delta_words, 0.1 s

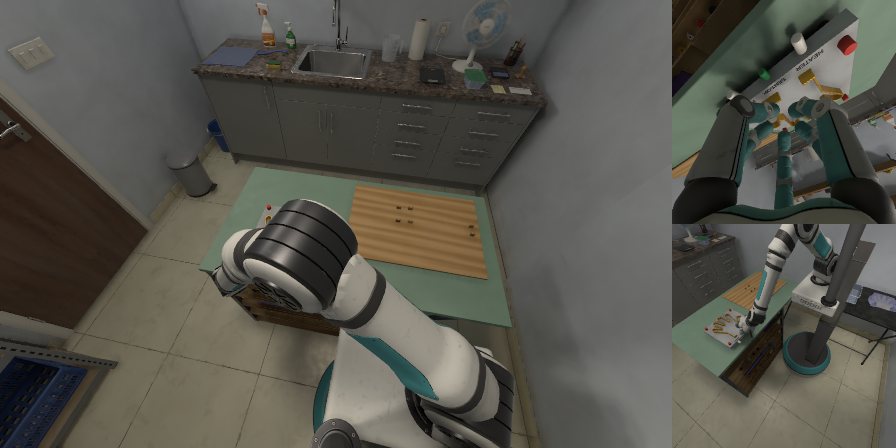R -223 759 397, 12 77 62, 15 -64 76, 28, tips 0 -22 146, 21 -7 146, 13 18 146, -13 18 146, -21 -7 147. Base. Head 12 54. Camera 1699, 0 81 58, 100 0 0

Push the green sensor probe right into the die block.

R up 34 away 2 tipnear 9 tipleft 2 open 1t500500500i500500500m500500500r500500500l500500500
